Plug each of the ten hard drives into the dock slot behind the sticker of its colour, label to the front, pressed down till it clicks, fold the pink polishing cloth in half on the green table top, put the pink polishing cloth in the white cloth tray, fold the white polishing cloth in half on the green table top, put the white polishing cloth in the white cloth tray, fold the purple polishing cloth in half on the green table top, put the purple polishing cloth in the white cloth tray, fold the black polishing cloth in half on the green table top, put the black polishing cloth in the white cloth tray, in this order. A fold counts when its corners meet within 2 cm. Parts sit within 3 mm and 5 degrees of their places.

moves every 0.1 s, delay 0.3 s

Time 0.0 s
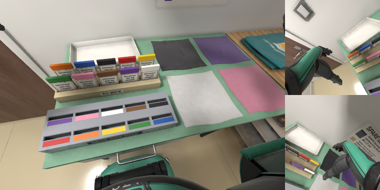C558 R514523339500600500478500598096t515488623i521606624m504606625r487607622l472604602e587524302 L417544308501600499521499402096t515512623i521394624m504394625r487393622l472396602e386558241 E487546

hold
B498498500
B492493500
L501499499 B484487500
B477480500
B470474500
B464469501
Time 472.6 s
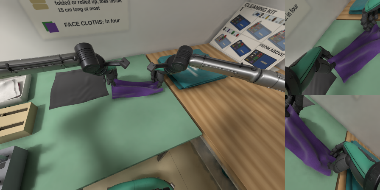C551 R525604351499600496466503594029t515526624i521571626m504568625r487562622l472565609e606547284 L474599344505600496493496400000t516455622i520441625m503442625r487448622l473446609e401536270 E490538

R503503493
hold
hold
hold
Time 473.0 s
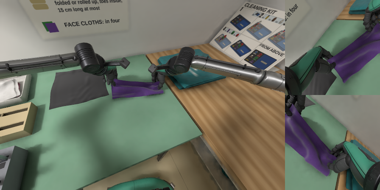C551 R526604349499600496466503594029t515526624i521571626m504568625r487562622l472564609e607546282 L474599344505600496493496400000t516455622i520441625m503442625r487448622l473446609e401536270 E490538

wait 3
R501503498
R502503496500500500500t500504499i500494499m500498500
R502503494501500500500t500506499i500493499
R502503494t501511498i499490498m500497500
R502503495t501516496i499487497m501495499r500499500
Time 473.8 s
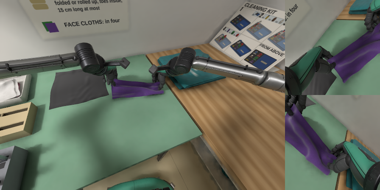C551 R526604348499600497466503594028t515527624i521571626m504568625r487562622l472564609e608546282 L474599344505600496493496400000t516455622i520441625m503442625r487448622l473446609e401536270 E490538

Rt502519493i499486496m501494498r500498500l500499500
R502502497499500499500t502516494i500487497m500494499r500497500l500497500
Rt501509496m500495499r500497500
R501501497499500500500t501507498r500497500l500497500
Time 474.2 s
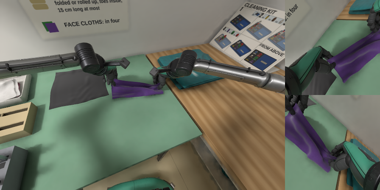C551 R527604347499600497466502594002t516544620i520560624m505561623r487561622l472563609e609547281 L474599344505600496493496400000t516455622i520441625m503443625r487448622l473446609e401536270 E490538

R501502497t500505499m500497500r500497500l500497500
R501502497499500500500t500503500i499493498l500497500
Rt500500501i499494498m500498500r500497500l500497500
Rt500497501i500496499
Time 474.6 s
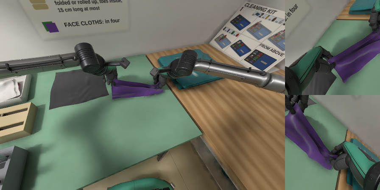C551 R527604346499600497466503594000t516544620i521559625m504560624r487558622l472560609e609546280 L474599344505600496493496400000t516455622i520441625m503443625r487448622l473446609e401536270 E490538

Rt500496501m500499500
Rt499496501i500498500
Rt499496502i500499501m500500501
Rt499496502i500500501
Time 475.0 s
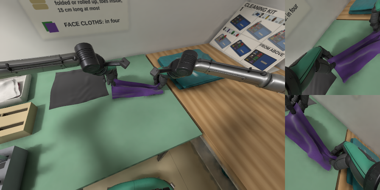C551 R527604346499600496466503594003t516540622i521558624m504559624r487555622l472557609e609546280 L474599344505600496493496400000t516455622i520441625m503443625r487448622l473446609e401536270 E490538

Rr500499500l500499500
Ri500499499m500499500r500498500l500498500
hold
R500502499t500503499i500497499m500498499
Rt501506498i500495499m500497499
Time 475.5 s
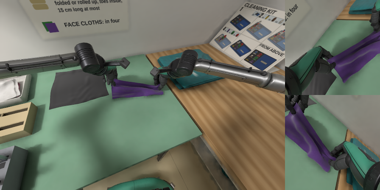C551 R527604346499600496466503594006t515537624i521558625m504559625r487553622l472555609e609546280 L474599344505600496493496400000t516455622i520441625m503443625r487448622l473446609e401536270 E490538

R500501500t501512496i500492498m500496499
Rt502521491i499487495m500494498
Rt503524488i499485493m500493497r500499500l501499500
R500500499i499484493
hold
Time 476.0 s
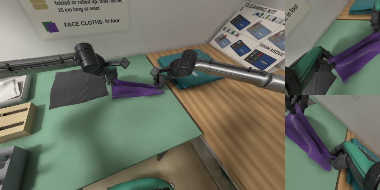C551 R527604346499600496466503594000t515542622i521556625m504556624r488553622l472555609e609546281 L474599344505600496493496400000t516455622i520441625m503443625r487448622l473446609e401536270 E490538

Rl500499500
Rr500499500
Rt503522489m501493497
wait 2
R500497500
R500493500
R499489501
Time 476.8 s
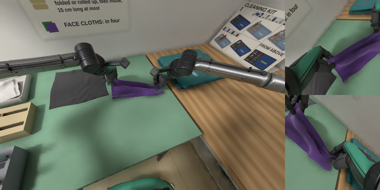C551 R527604346499600496466503594000t515543622i523556625m504555624r488551622l473553609e609546281 L474599344505600496493496400000t516455622i520441625m503443625r487448622l473446609e401536270 E490538

R499487502 L500499500
R499489503501500501500 L500497500
R499491503503500502500 L500495499
R499489503503500503500 L501491498
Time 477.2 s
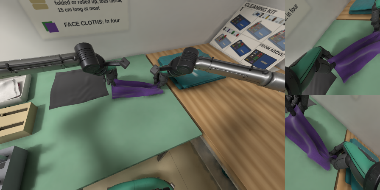C551 R527600346499600496466504594000t515543622i523556625m504555624r488551622l473553609e609545281 L474599344505600496493496400000t516455622i520441625m503443625r487448622l473446609e401536270 E490538

R498486503503500503500e504493498 L501489498
R499487503503500503500 L500489498
R499492502503500503500 L500493499
R499496501502500502500 L500496500
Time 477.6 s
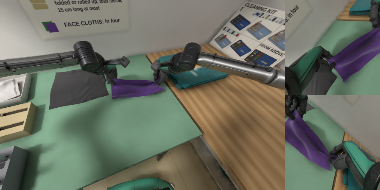C551 R526596348496600499466499594000t515543622i523556625m504555624r488551622l473553609e610544280 L474596343505600496493496400000t516455622i520441625m503443625r487448622l473446609e401535270 E490538

hold
hold
hold
hold
